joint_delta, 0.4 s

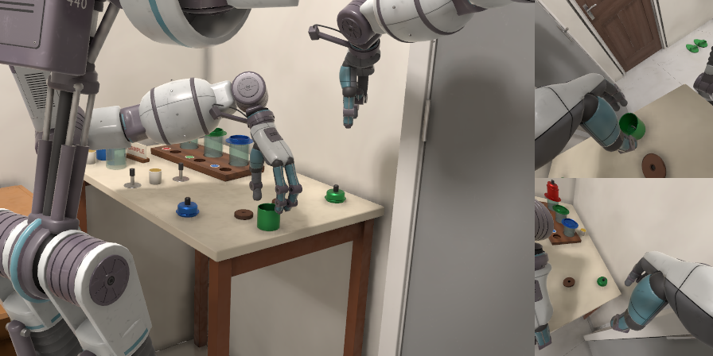R joints 115 65 -116 128 51 -52 62, 585 -214 264, -1 0 -100, 96 29 -1, 50, tips 21 10 153, 21 106 155, 9 54 93. L joints 42 22 -51 107 67 -84 -51, 465 -85 71, -1 -1 -100, 35 94 -1, 72, tips 22 -11 154, 34 -104 155, 9 -103 154. Torso joints 542. Base. Camera -803 -813 581, 82 48 -30, 51 -86 4

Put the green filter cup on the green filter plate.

R500500500500500500500501t500500500i500500500m500500500 L489499493482490517481489t500496500i500507500m500508500 B500500500
